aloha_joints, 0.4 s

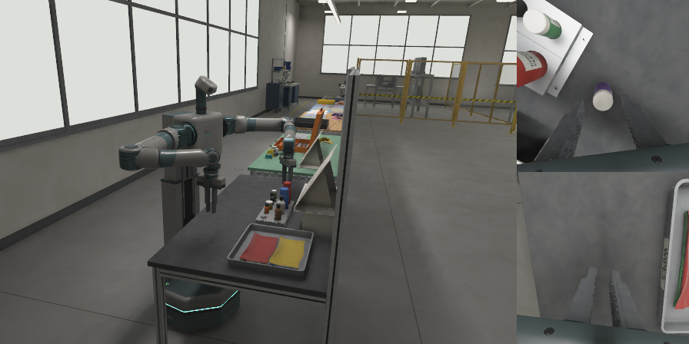R joints 83 79 -85 127 -92 90 -47, 438 -426 158, 0 0 -100, 100 9 -1, 20. L joints 88 57 -99 123 -97 81 -58, 498 286 102, 0 0 -100, -83 56 0, 56. Torso joints 738. Base. Camera 1399 -1708 832, -46 84 -29, 87 49 3
[1.531, 0.986, -1.734, 2.138, -1.697, 1.415, -1.006, 0.44, 1.449, 1.370, -1.480, 2.211, -1.609, 1.567, -0.824, 0.16, 0.738, 0.000, 0.000, 0.000]

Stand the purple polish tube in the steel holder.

[1.506, 0.982, -1.744, 2.129, -1.725, 1.396, -1.011, 0.44, 1.449, 1.370, -1.480, 2.211, -1.609, 1.567, -0.824, 0.16, 0.738, 0.000, 0.000, 0.000]
